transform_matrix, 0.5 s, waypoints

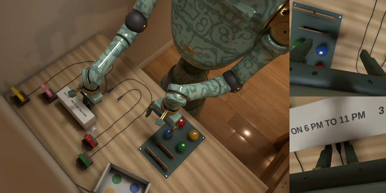R 559 -188 49, 26 0 -97, 0 -100 0, 28. L 424 116 146, 26 0 -96, 0 -100 0, 110. Base. Camera 771 270 1126, -36 -26 -90, -71 70 8
right matrix: 0.966 -0.005 0.257 0.559 -0.004 -1.000 -0.002 -0.188 0.257 0.001 -0.966 0.049; gripper: 0.028
left matrix: 0.965 0.000 0.263 0.424 0.001 -1.000 -0.003 0.116 0.263 0.004 -0.965 0.146; gripper: 0.110
base: 0.000 0.000 0.000

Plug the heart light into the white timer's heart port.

right matrix: 0.966 -0.005 0.258 0.551 -0.004 -1.000 -0.002 -0.193 0.258 0.001 -0.966 0.063
left matrix: 0.965 0.000 0.262 0.423 0.000 -1.000 -0.001 0.116 0.262 0.001 -0.965 0.146
